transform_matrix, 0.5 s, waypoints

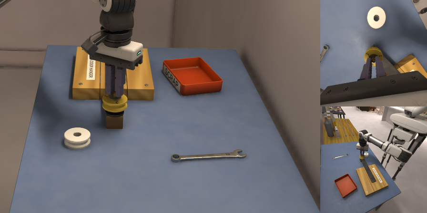R 607 -191 95, 1 0 -100, -63 78 0, 12. Base. Camera 190 -1199 679, 41 77 -50, 90 -44 7
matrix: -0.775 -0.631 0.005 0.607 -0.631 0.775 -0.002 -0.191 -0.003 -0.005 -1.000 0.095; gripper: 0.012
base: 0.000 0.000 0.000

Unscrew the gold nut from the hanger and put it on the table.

matrix: -0.449 -0.894 0.006 0.607 -0.894 0.449 -0.002 -0.191 -0.001 -0.006 -1.000 0.095; gripper: 0.027
